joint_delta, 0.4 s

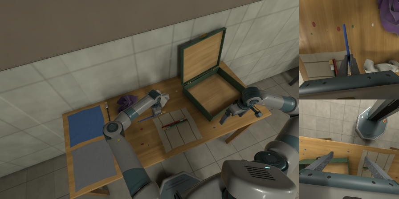R joints 57 73 -39 141 -81 109 -114, 371 -368 249, 0 0 -100, 0 100 0, 128. L joints 83 16 -96 81 84 -81 -23, 657 35 79, 0 0 -100, 100 3 0, 10. Torso joints 738. Base. Camera 139 231 1168, 52 -16 -84, -36 -93 -4

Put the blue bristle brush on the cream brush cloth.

R501499500500501501501500 L495419501546486485618497 B500500500
